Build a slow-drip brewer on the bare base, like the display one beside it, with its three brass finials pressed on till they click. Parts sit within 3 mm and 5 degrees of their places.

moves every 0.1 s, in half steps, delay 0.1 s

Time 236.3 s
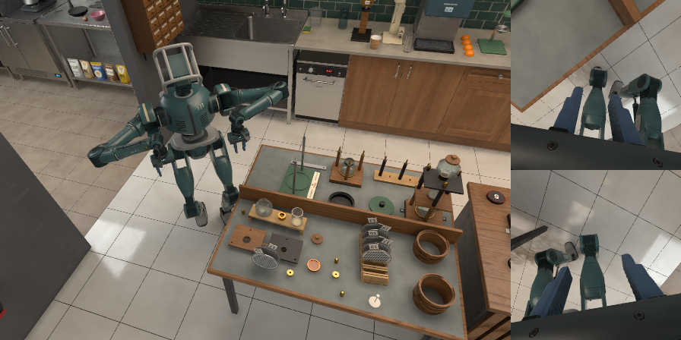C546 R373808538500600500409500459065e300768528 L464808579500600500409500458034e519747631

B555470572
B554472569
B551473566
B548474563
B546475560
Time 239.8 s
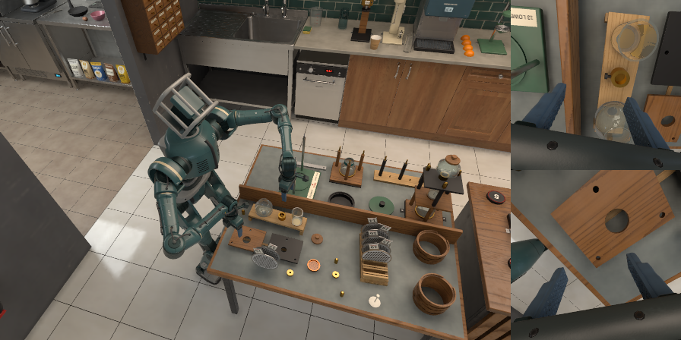C546 R458846476500600500580500440077e408785420 L526826513500600501454501411074e517755586

R509538509500456500500 L547526436
R506520503500476500500 L535520451
R503506501500492500500 L523512467
L514506483
L504502495499500498503
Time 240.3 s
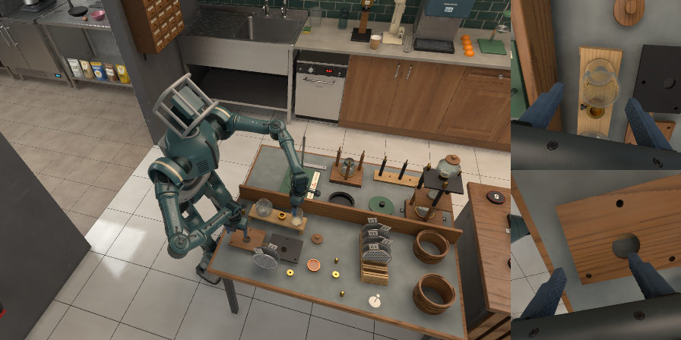C546 R460855478499600500596501470080e411788422 L537832498499600501454501411079e514762568

hold
hold
hold
hold
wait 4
L493514499498500501500
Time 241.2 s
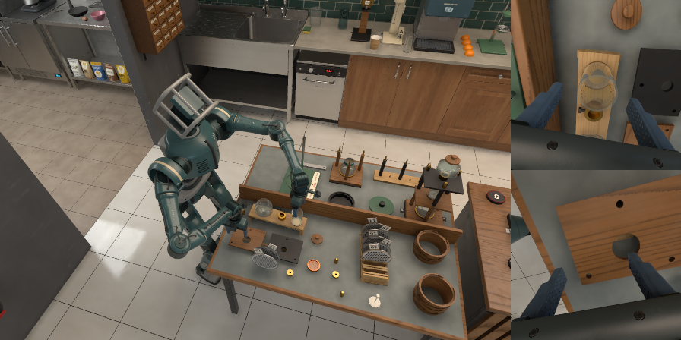C546 R460854478500600500595500470080e411788422 L537832497500600500454501411082e513762567

L488532500
L491544500
L497544499
L500544500
L500542500
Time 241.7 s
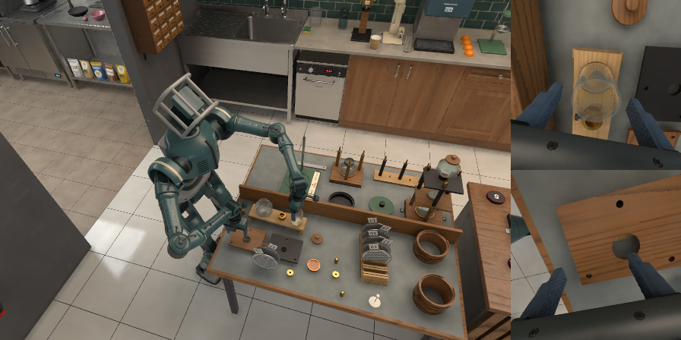C546 R460854478500600500595500470080e411788422 L536842497500600500454500411082e513767567

L500526500
L500508500
hold
L500500500500500500468
hold
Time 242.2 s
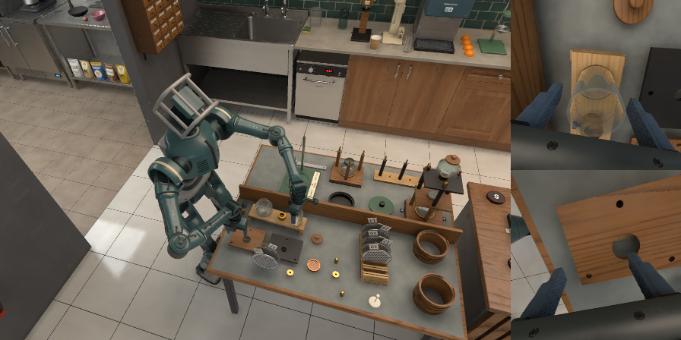C546 R460854478500600500595500470080e411788422 L536846497500600500454500411082e513770566

hold
hold
hold
hold
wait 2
R496520505
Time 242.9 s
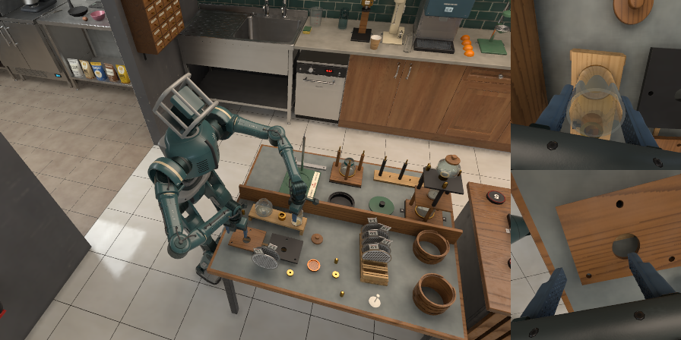C546 R460854478500600500595500470080e411788422 L536846497500600500454500411057e513770566

R493540508
R495550507
R499548503e500516504
R500532500e502508504
hold
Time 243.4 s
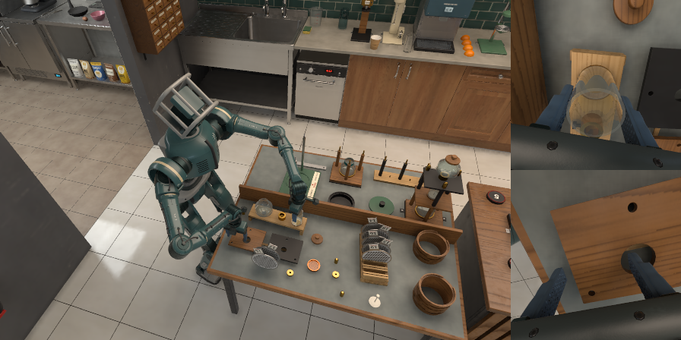C546 R460865479500600500595500470080e411793424 L536846497500600500454500411057e513770566

hold
R500498500500500500465
hold
hold
hold
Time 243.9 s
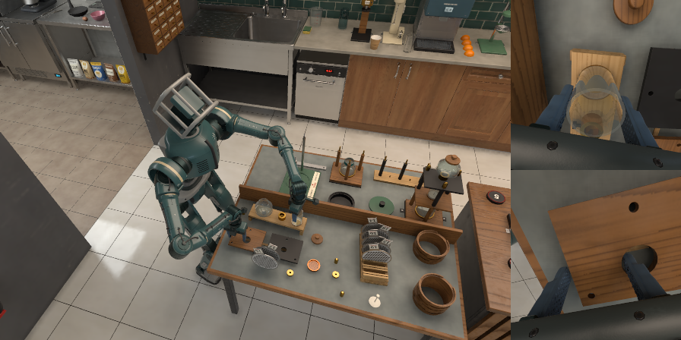C546 R460865479500600500595500470064e411793424 L536846497500600500454500411057e513770566

hold
hold
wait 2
R496476500 L500472500
R487454500 L498440501
R462452500 L494412506
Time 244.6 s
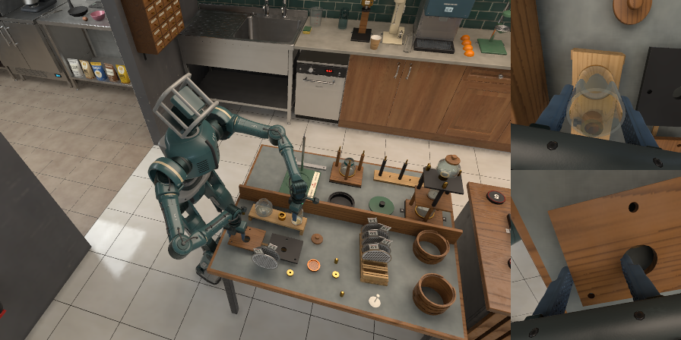C546 R459862479499600500595501470061e411792424 L536842497500600500454500411057e513769567

R434462500 L488402516
R424460494500506500500 L473412538
R426456486500518500500 L458432561e513444577
R447448470500540500500 L450446575e509450588
R470440453500558500500 L446448577e504458587
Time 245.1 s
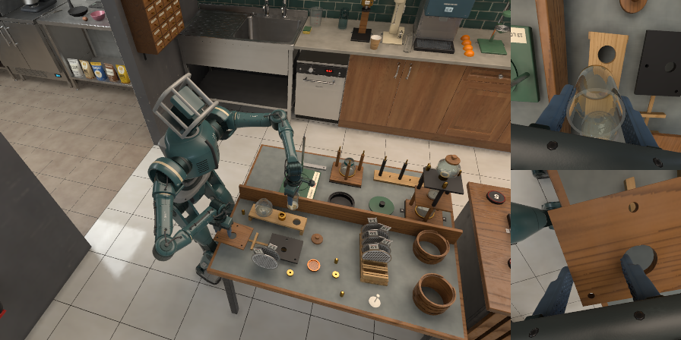C546 R442850477500600500592500461061e398786418 L529821507500600500454500411057e516755579

R484436445500568500500 L446450577e499466585
R487438443500570500500 L446450577e493470583
R488438445500570500500 L446450577e489472581
R488438445500570500500 L446450577e484474579
R490440444499568498500 L446450577500500500500e480478579
